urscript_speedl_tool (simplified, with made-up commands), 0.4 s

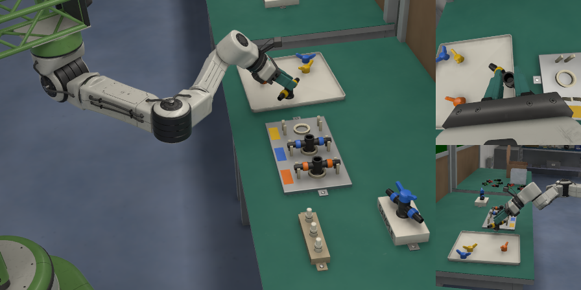R 137 995 1632, 71 68 17, 23 0 -97, 26. Base. Camera 1886, -5 60 80, 100 8 0

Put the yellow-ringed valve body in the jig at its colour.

speedl(in_tool([-0.002, 0.083, -0.002, -0.51, 0.00, 0.48]), a=5)
rq_move(255)
set_base([0.000, 0.000, 0.000])
